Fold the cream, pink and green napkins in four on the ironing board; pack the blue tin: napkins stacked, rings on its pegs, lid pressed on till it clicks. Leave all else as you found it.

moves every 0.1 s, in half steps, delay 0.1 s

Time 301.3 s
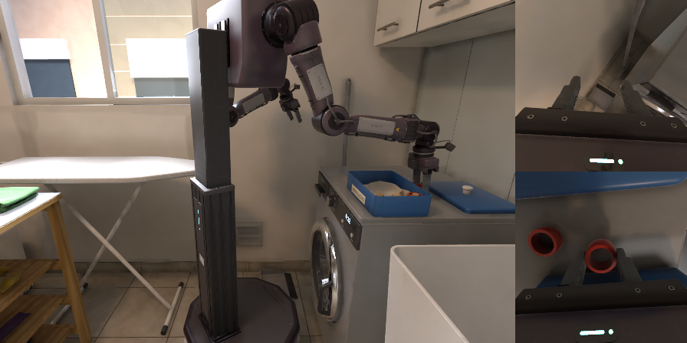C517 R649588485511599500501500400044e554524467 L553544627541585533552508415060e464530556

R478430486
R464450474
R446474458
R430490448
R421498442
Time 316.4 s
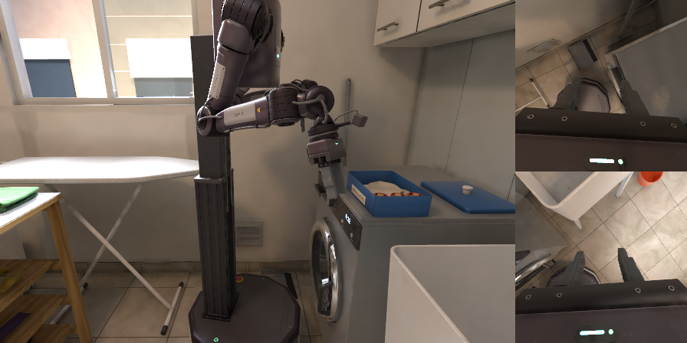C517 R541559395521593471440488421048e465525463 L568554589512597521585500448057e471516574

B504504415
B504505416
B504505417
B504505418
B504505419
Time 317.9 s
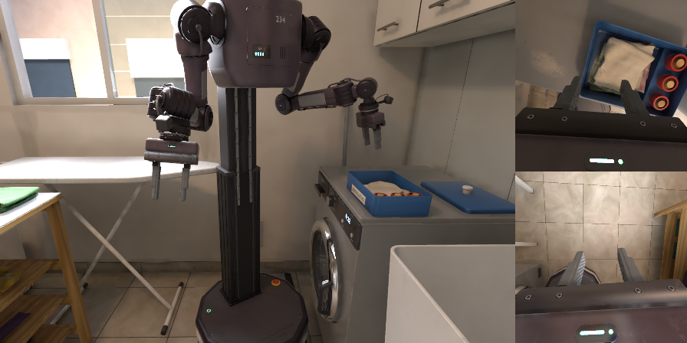C517 R447559393492593465401488492048e446525495 L608554503524597505518500402057e533516564

B501502464
B501502470
B501502476
B501501482
B501500488
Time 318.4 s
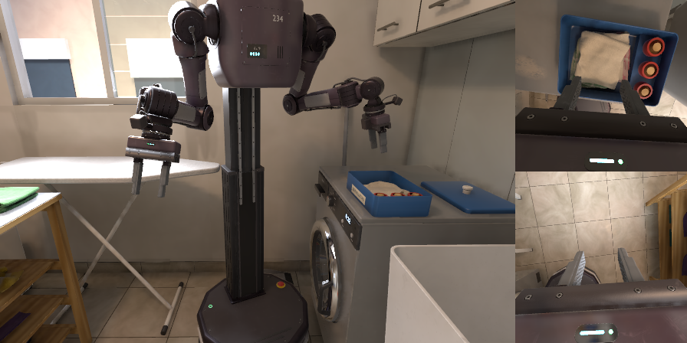C517 R434559399488593466401488504048e446525501 L608554489524597502506500400057e541516558

hold
hold
hold
hold
L544506503
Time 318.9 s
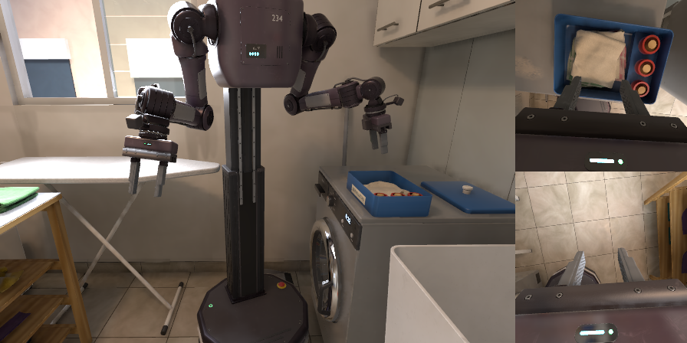C517 R432559400487593466401488505048e446525502 L607554487524597502505500400057e542516557

L589514503
L604518499500502500500
L606518500
L605518503500502500500
L605516505
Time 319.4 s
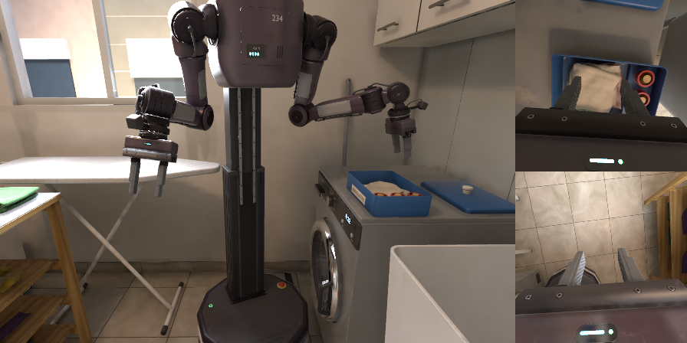C517 R433559399487593466401488505048e446525502 L631558487524597501504500400057e545526539

L605516505500502498500
L605516503500502498500
L605514501
L605514501500502498500
L605514503
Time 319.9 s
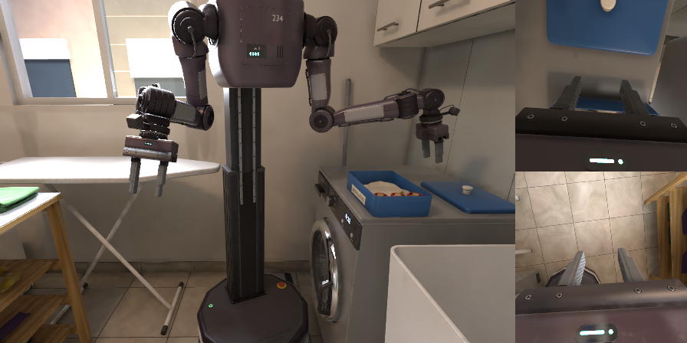C517 R433559400487593466401488505048e446525502 L660563488524597501503500400057e563529520

L605514503
L605514503498502498500
L597514502
L559506502
L520498503
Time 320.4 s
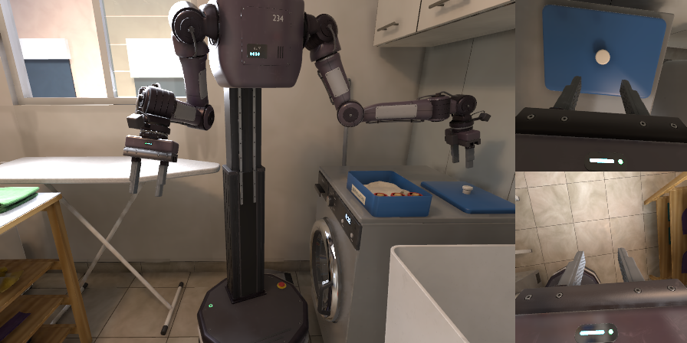C517 R433559400487593466401488505048e446525502 L687568489524597500501500400057e584523509

hold
hold
hold
hold
L498498498
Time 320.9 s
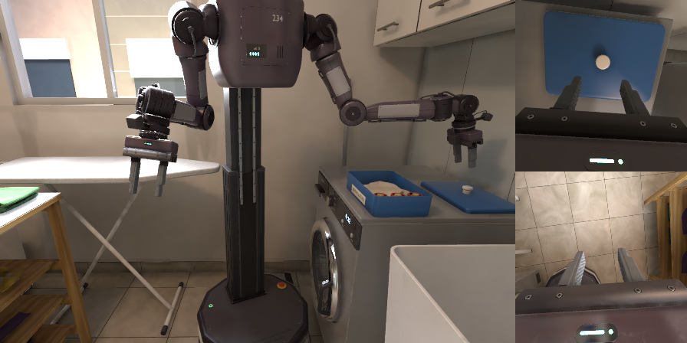C517 R432559400487593466401488505048e446525502 L688568489525597500501500400057e586522509

L498498498
hold
hold
hold
hold
L510532500500502500496
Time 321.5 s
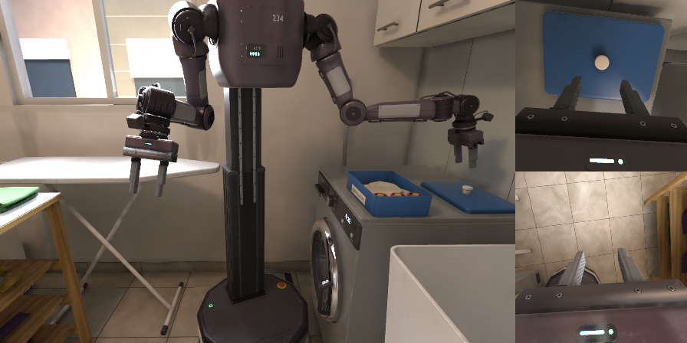C517 R433559400487593466401488505048e446525502 L688568488525597500501500400057e587522509

L524566500500502500493
L528580501
L527572498
L516544499
hold
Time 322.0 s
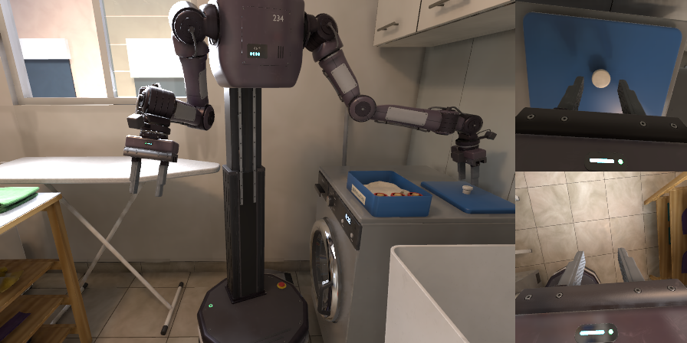C517 R433559400487593466401488505048e446525502 L695585488524597500501500400050e593518506

hold
hold
hold
hold
hold
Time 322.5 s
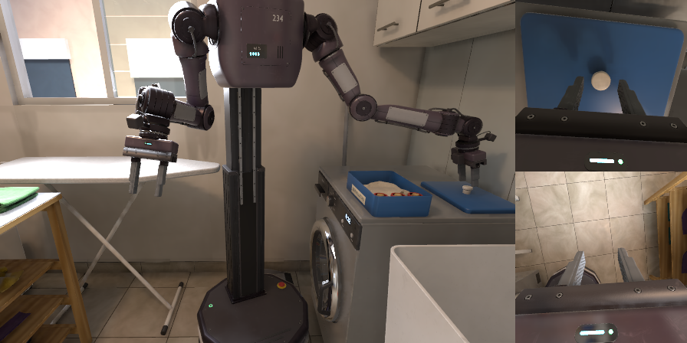C517 R433559400487593466401488505048e446525502 L695585488525597500500500400050e594517505

hold
hold
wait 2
L496498501
L495496503
hold
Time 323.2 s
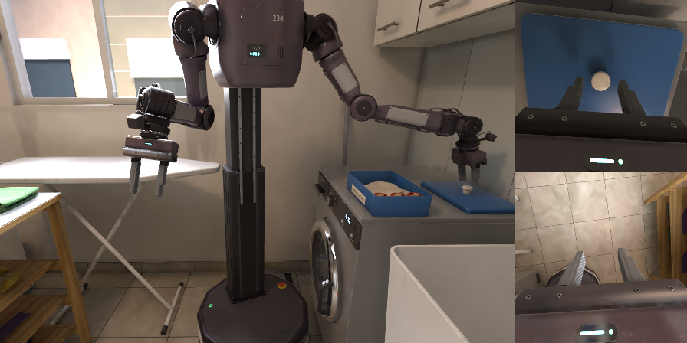C517 R433559400487593466401488505048e446525502 L695585488525597500500500400050e593517505

hold
hold
L500514500
L502530500
L502536500
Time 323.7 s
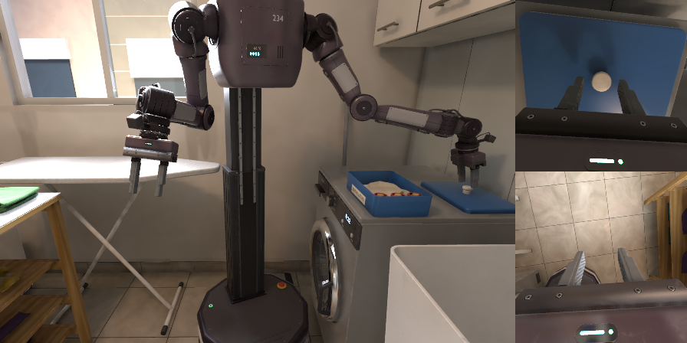C517 R433559400487593466401488505048e446525502 L695588488524597500500500400050e594517505

L502534500
L500520500
hold
hold
L496496501500500500460
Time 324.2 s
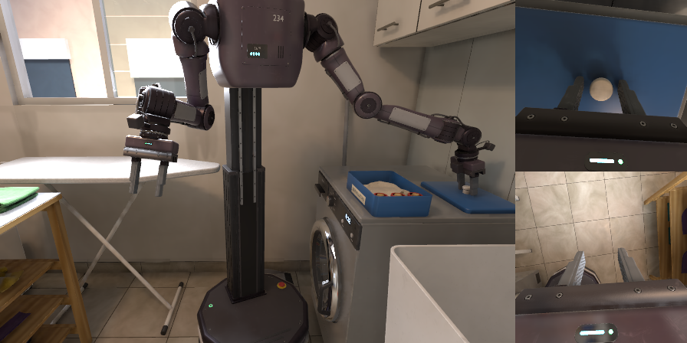C517 R433559400487593466401488505048e446525502 L696594488525597500500500400050e597515505

L496498501500500500460
L498498502500500500460
hold
L498496502500500500460
L496496501500500500469
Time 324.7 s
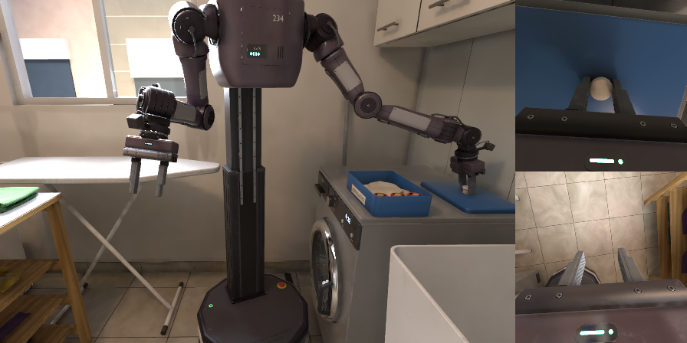C517 R433559400487593466401488505048e446525502 L696594488524597500500500400031e597515505

hold
L498496502
hold
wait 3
L498460502
L498422502
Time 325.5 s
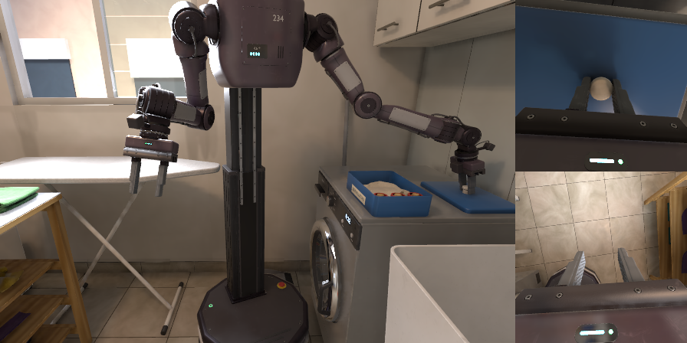C517 R433559400487593466401488505048e446525502 L695593488524597500500500400031e597515505

L496406501
L492410501
L482422499
L468436499
L442458496
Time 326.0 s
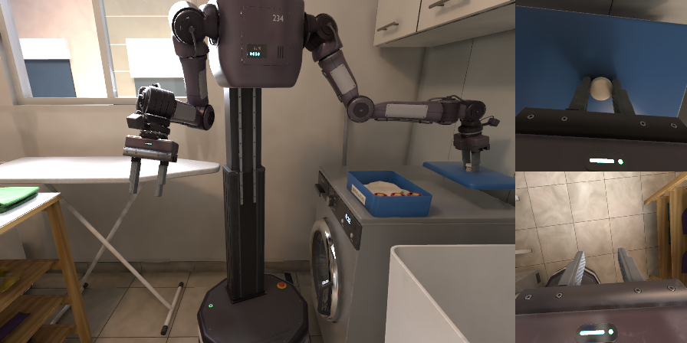C517 R433559400487593466401488505048e446525502 L693571488524597500500500400031e592518507

L420474495500500498500
L404488494
L395494495
L393498494502500500500
L394500492
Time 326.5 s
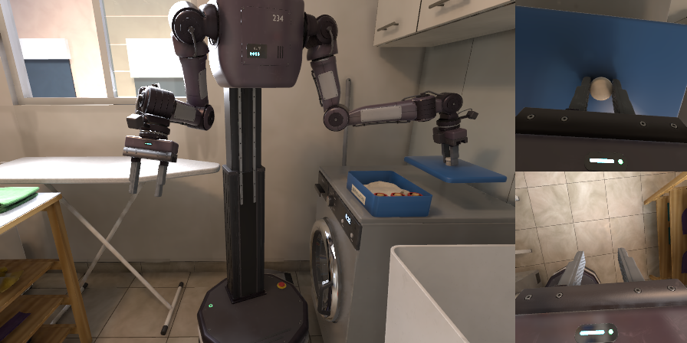C517 R433559400487593466401488505048e446525502 L670566486526597500500500400031e574527513

L394502492
L393500494500498498500
L393500494
L393500494
L394500492
